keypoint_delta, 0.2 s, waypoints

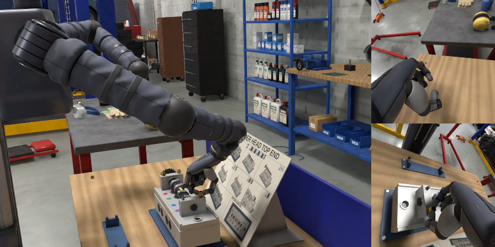R 17 523 1237, 0 100 0, -97 1 26, 2, tips 19 34 106, 18 57 108, 6 45 63, -10 43 56, -22 42 51. L -189 358 1667, 30 92 25, 78 -8 -62, 12, tips 17 -28 106, 17 -66 108, 6 -44 74, -10 -40 66, -21 -39 59. Base. Camera 1452, -1 23 97, 100 5 0

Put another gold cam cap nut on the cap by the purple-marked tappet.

R503501500489501490510501507t500508496i502491495m500500500r500500500l501499501 L500500499503500499496500504t500501500i500499500m500500500r500500500l500500499 B500500500
